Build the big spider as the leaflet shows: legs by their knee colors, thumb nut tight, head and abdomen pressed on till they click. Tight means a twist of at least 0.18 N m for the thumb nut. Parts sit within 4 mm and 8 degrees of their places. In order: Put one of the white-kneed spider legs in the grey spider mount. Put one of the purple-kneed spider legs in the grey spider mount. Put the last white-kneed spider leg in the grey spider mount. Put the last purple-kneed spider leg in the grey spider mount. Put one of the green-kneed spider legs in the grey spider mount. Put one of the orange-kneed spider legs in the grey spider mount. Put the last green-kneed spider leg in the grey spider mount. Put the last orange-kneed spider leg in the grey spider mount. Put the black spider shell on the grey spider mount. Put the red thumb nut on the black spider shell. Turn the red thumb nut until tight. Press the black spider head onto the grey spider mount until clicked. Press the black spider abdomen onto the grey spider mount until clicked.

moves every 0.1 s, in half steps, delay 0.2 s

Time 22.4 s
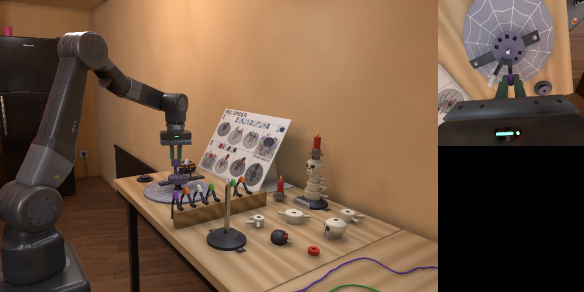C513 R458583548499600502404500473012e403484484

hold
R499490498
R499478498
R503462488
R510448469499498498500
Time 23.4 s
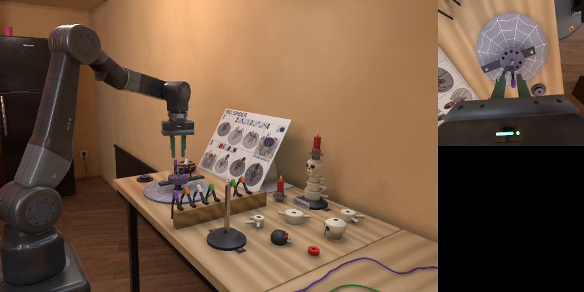C513 R462572537500600501405500468024e401480475

R542498389495484498500
R542500389495482498500
R542504389495482498500
R541508392497484499500
R538512400497486499500
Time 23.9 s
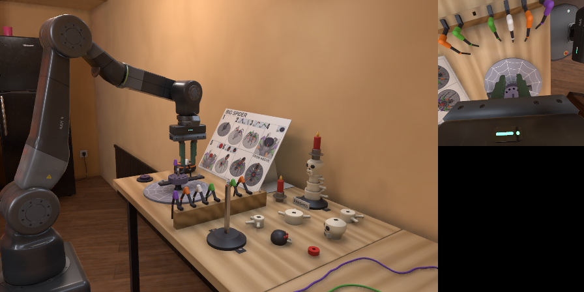C513 R474571507501600499411500454024e401477463

R530514421497490499500
R517518451
R509514476497498499500
R502506490
hold
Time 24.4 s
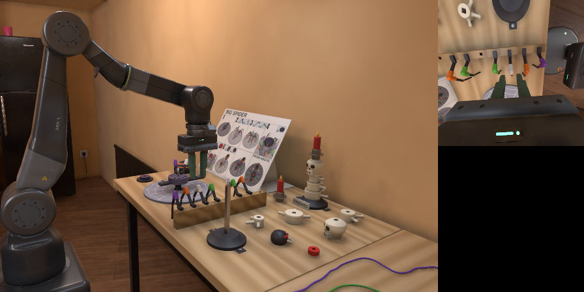C513 R483574485501600498417500445024e403476458

hold
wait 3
R498500501
hold
hold
hold
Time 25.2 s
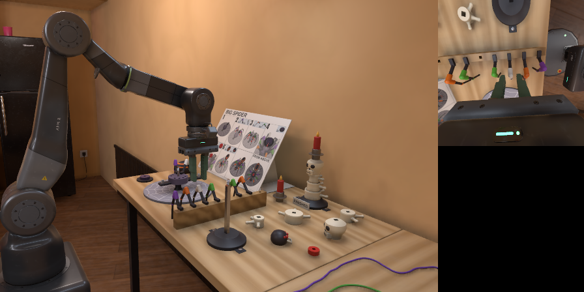C513 R483575483502600497417500444024e404476458

R500508500
R500518500
R500532500502502499500
R498542501
R498536501
R498524501500500500476
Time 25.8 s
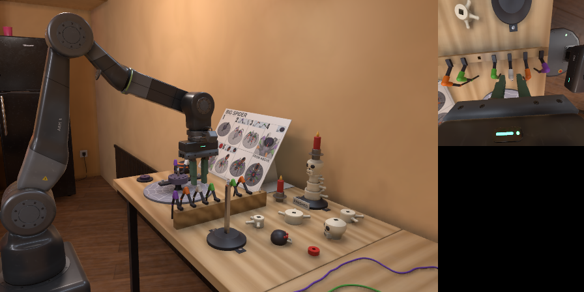C513 R484579484502600497417500445024e405477459

R499512498
hold
hold
hold
hold
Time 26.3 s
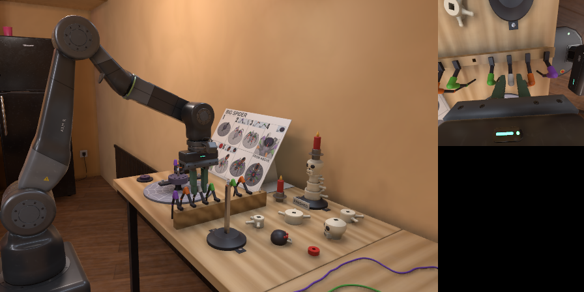C513 R484586484502600497416500445014e408478460

R498496501
R498482501
R499468503500504500500
R496460515502528499500
R494464531502554499500
R494472551502572499500
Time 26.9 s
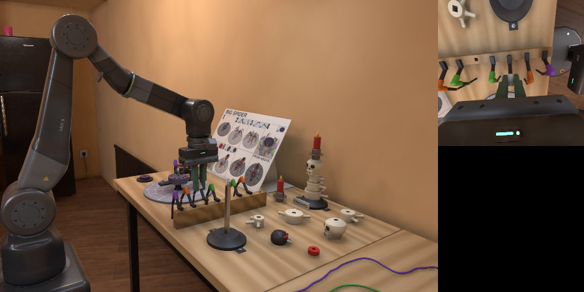C513 R484582484502600497416500446012e407477459

R494480564502582499500
R492484571502586499500
R491488572504586500500
R491490574504586498500
R491490574502586499500
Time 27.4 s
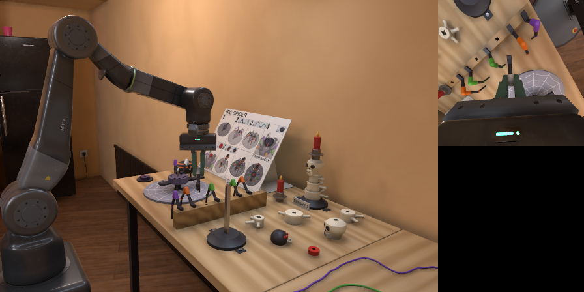C513 R482575498501600497400502509012e406478463

R492492576502586499500
R493496573504586500500
R492498571504586500500
R493500569502586499500
R493504562502582499500
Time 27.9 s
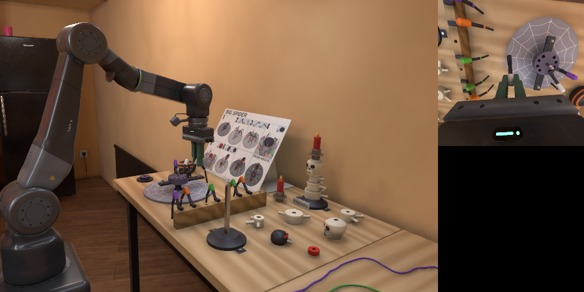C513 R480573518500600499437501577012e408481471

R492508552502574499500
R496516530503552501500
R497520512503528501500
hold
R499502498
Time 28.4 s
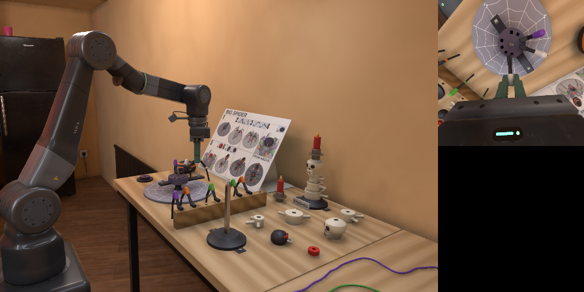C513 R479575533500600500499500600012e411484480

hold
hold
hold
R497506497499502498500
R497512497
R497516497
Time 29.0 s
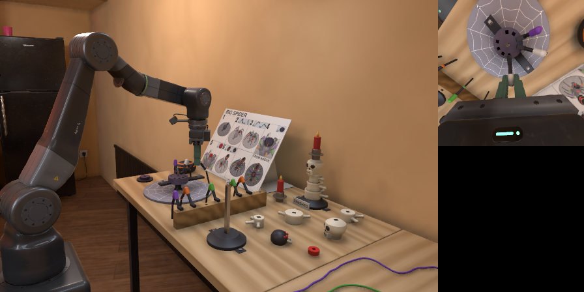C513 R479577533500600500504500600012e411484480

R499518498
R499518498
R499516498502500499500
hold
R499502498
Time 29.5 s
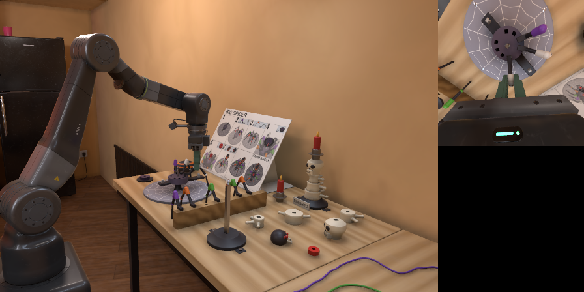C513 R479582533500600500505500600012e412485481

hold
hold
R497498499500500500514
R497498499500500500512
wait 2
R499496498
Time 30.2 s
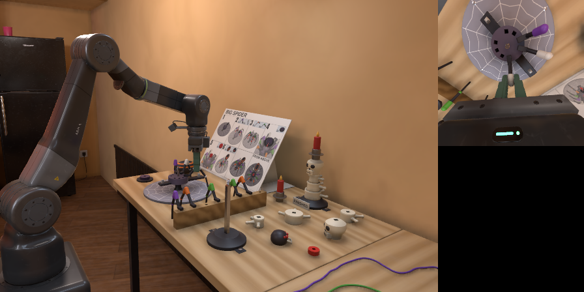C513 R479583533501600500505500600023e412485481

R499482498
R498466496500496500500
R497454484500478500500
R494452468497456499500
R490462443497436499500
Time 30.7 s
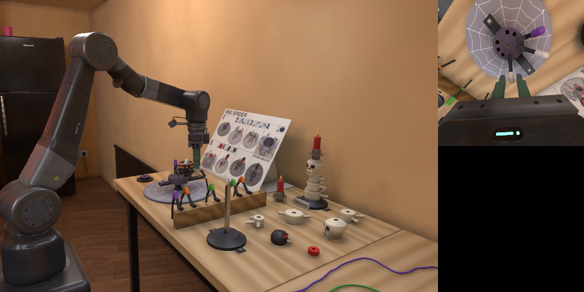C513 R478578533501600500502500600024e411484480

R485476423497422499500
R483486409496414500500
R484492404496412500500
R483496403496414502500
R481496403496414502500
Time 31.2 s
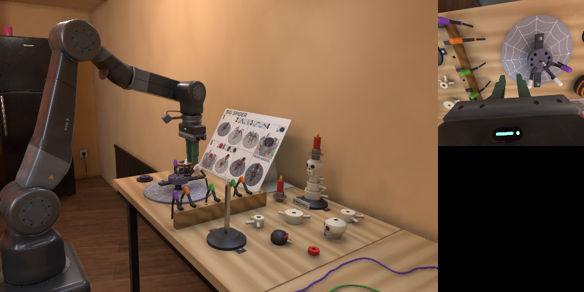C513 R476571515502600499439502580024e404479469

R481498403496414500500
R481500403494414501500
R481504403495412502500
R483508409495414502500
R485512417495416502500
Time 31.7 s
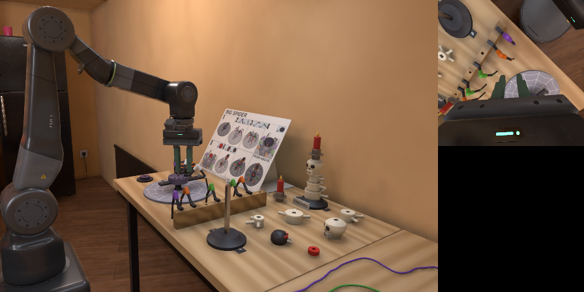C513 R471571489503600497401503512024e395474455

R487514427495422502500
R491514451496442502500
R496512476496464500500
R499508492497482499500
hold
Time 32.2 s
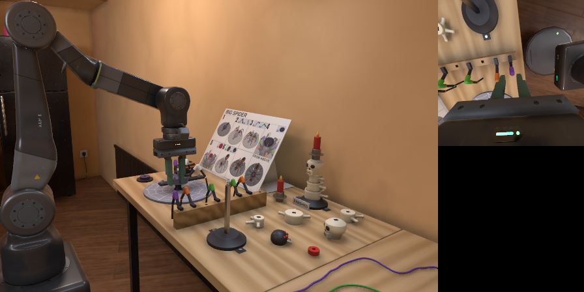C513 R468575471503600496414500449024e389473448

hold
hold
R497508499
R497518499502498499500
R500532500
R500542500
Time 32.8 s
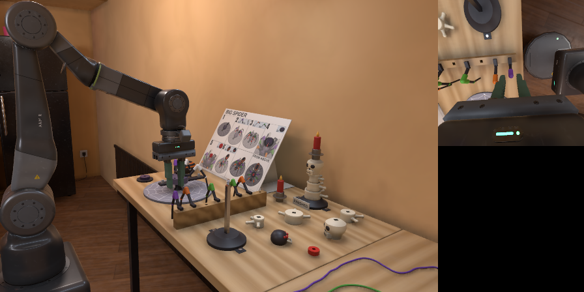C513 R468577470504600495417500444024e389473448

R500538500
R498524501500500500476
R498512501
hold
hold
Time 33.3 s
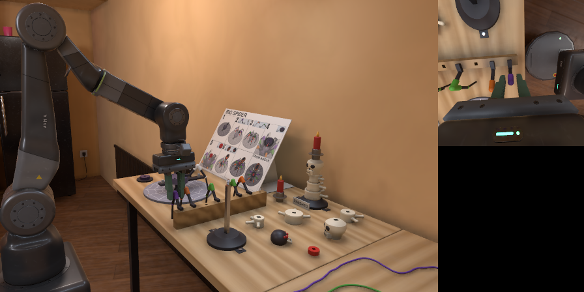C513 R468585470504600496417501444024e393474450

hold
hold
R500496500
R500480500
R500462504500502500500
R502444525502514499500
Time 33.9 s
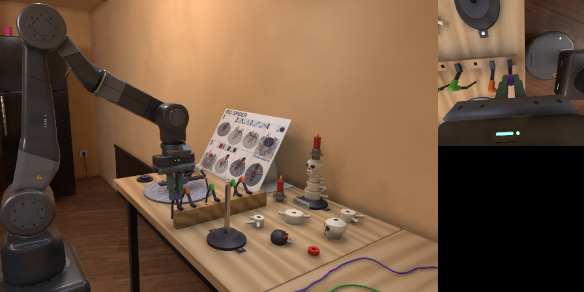C513 R468585470504600496417501444012e393474451

R505434550502530499500
R506448567502556499500
R506472572504578498500
R507488569505588498500
R505492566505588498500
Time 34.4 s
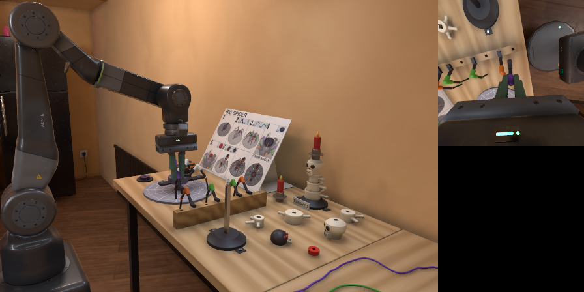C513 R469572479504600496407502464012e390473450

R505496561506590499500
R505498561504590500500
R506500558504590498500
R506502557504590498500
R503502556504590498500
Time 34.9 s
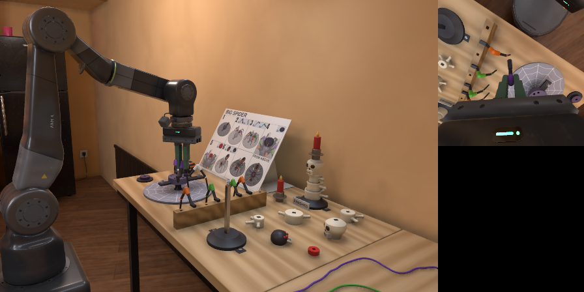C513 R470570497502600497411503545012e395475457

R505502555504590500500
R504506553504590500500
R504508549504590498500
R504508549502590499500
R503508545503590501500
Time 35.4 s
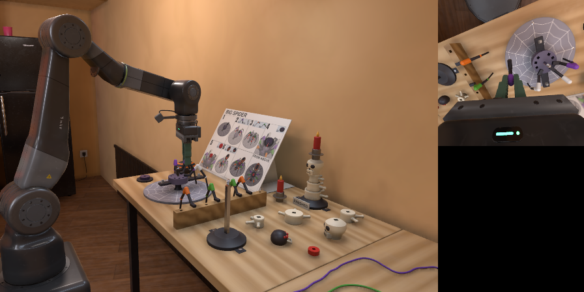C513 R472571512501600499473502596012e401477465

R503512540503586501500
R501514532502580499500
R500518520502556499500
R499520507502530499500
R500512500
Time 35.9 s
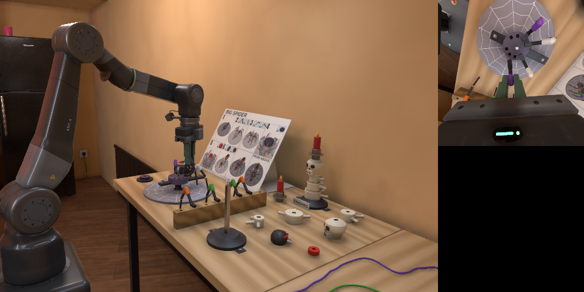C513 R473574524500600499551501586012e405480472

hold
R497498499500500500500
hold
R499500498
R498506496
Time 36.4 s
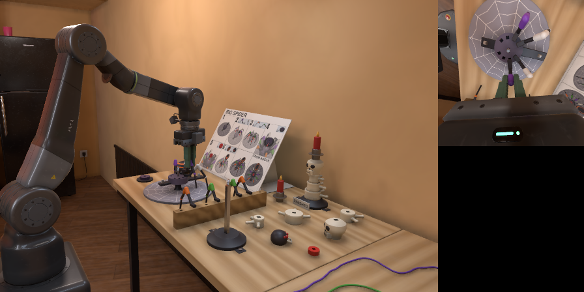C513 R473577525500600500562500579012e406481474

R498512496
R497516499
R500518500
R499518498
R499516498
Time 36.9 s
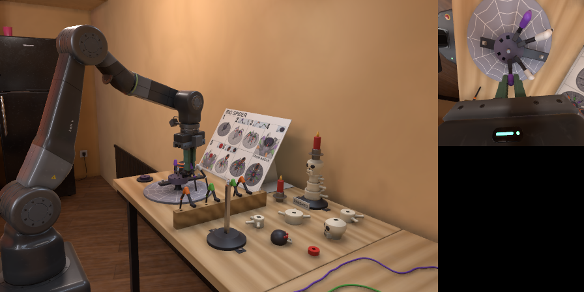C513 R473580525500600500562500579012e406481474

R497508499
R497502499
hold
R499498498500502500500
hold
